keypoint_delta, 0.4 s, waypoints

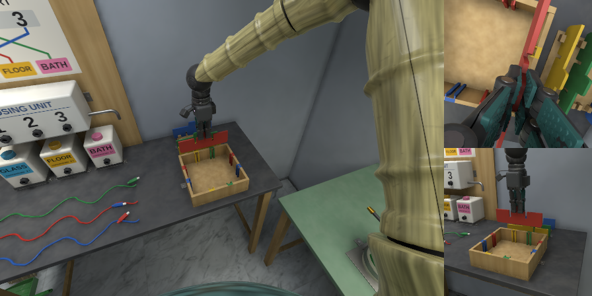R -73 499 632, -1 100 1, -35 -1 94, 5. Camera 1460, 0 67 74, 100 0 0

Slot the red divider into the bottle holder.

R515528461499500502502501492
